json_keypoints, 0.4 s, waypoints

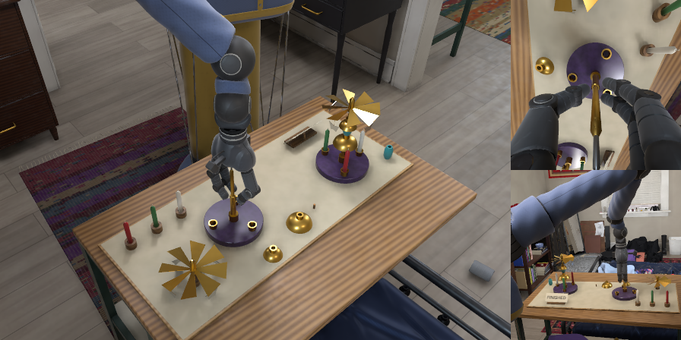R 793 -224 915, 0 -1 -100, -86 -50 1, 19, tips 0 -21 176, 15 20 178, -15 20 178. Base. Camera 1609 -456 1800, -68 24 -69, 33 95 0
{"arm": {"points": [793.2, -223.3, 1035.1, 809.5, -214.5, 915.0, 775.9, -234.1, 915.3], "thumb": [0.0, -21.3, 176.4], "index": [15.2, 20.0, 177.9], "middle": [-15.2, 20.1, 177.9]}, "base": [0.0, 0.0, 0.000]}

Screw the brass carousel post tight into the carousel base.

{"arm": {"points": [789.8, -230.4, 1037.0, 794.1, -212.2, 916.9, 785.3, -250.0, 917.1], "index": [15.2, 19.9, 178.0], "middle": [-15.2, 19.7, 178.2]}}
